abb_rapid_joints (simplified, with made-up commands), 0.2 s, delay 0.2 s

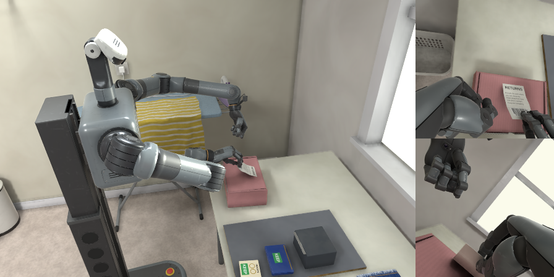R joints 62 9 -105 82 -12 -94 122, 538 124 158, 64 -6 -76, 76 -5 65, 0, tips 17 40 123, 24 53 124, 6 52 124, -12 46 121. L joints 50 64 -53 83 106 -76 53, 566 241 214, -56 -64 -52, -63 -8 77, 0, tips 38 -63 102, 25 -42 65, 6 -40 65, -13 -37 59. Torso joints 715. Base. Camera 159 -996 1034, 18 83 -53, 97 -24 -5
T_ROB_R: MoveAbsJ [61.6,9.1,-105.2,82.0,-12.2,-94.1,121.6], v10, fine, tool0;
T_ROB_R: g_MoveTo 0.0;
T_ROB_R: Set_thumb [16.9,40.0,122.7];
T_ROB_R: Set_index [24.1,53.4,124.0];
T_ROB_R: Set_middle [5.6,51.5,123.7];
T_ROB_R: Set_ring [-12.5,46.1,120.5];
T_ROB_L: MoveAbsJ [49.7,63.9,-53.1,82.8,106.2,-76.0,52.9], v10, fine, tool0;
T_ROB_L: g_MoveTo 0.0;
T_ROB_L: Set_thumb [37.5,-63.1,102.1];
T_ROB_L: Set_index [24.7,-42.3,64.7];
T_ROB_L: Set_middle [5.6,-39.8,64.8];
T_ROB_L: Set_ring [-13.0,-37.4,59.3];
Set_torso [715.2];
Set_base [0.0,0.0,0.0];

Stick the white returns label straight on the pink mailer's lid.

T_ROB_R: MoveAbsJ [60.9,8.5,-105.6,81.2,-12.6,-94.1,122.0], v30, fine, tool0;
T_ROB_R: Set_thumb [17.3,49.7,119.1];
T_ROB_R: Set_index [24.0,47.7,121.9];
T_ROB_R: Set_middle [5.6,47.6,121.6];
T_ROB_R: Set_ring [-12.7,46.9,120.5];
T_ROB_L: Set_thumb [36.9,-63.6,101.3];
T_ROB_L: Set_index [24.7,-41.9,64.7];
T_ROB_L: Set_middle [5.6,-39.9,64.7];
T_ROB_L: Set_ring [-12.8,-37.5,59.2];
Set_base [0.2,0.0,0.0];
